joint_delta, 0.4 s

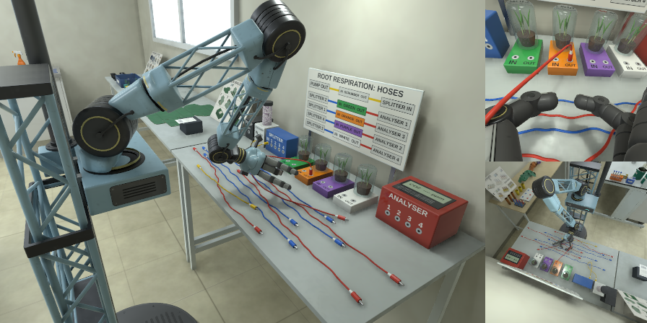R joints 23 59 35 141 16 -81 58, 661 49 94, 87 -10 -48, -8 -99 6, 22, tips 0 -24 158, 30 123 159, 0 22 160, -30 124 157. Torso joints 607. Base. Camera -23 -839 659, 46 78 -43, 86 -51 0

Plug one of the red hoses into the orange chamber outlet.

R627383678515761758322501t500500501i500502498m500500500 B500500500
